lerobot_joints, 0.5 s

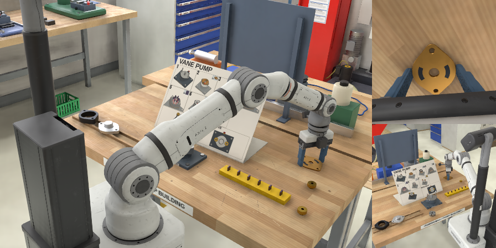R joints 11 60 57 0 63 -76, 760 -135 862, 0 0 -100, 91 -42 0, 79. Torso joints 481. Base. Camera -474 -720 1675, 63 62 -47, 72 -70 3
{"j1.pos": 11.0, "j2.pos": 59.9, "j3.pos": 57.0, "j4.pos": 0.1, "j5.pos": 62.8, "j6.pos": -76.2, "grip.pos": 72, "t1.pos": 481.3, "forward.pos": 0.0, "left.pos": 0.0, "turn_left.pos": 0.0}

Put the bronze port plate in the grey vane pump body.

{"j1.pos": 10.4, "j2.pos": 51.6, "j3.pos": 64.8, "j4.pos": 0.1, "j5.pos": 63.3, "j6.pos": -77.2, "grip.pos": 63, "t1.pos": 481.4, "forward.pos": 0.1, "left.pos": 0.0, "turn_left.pos": 0.0}
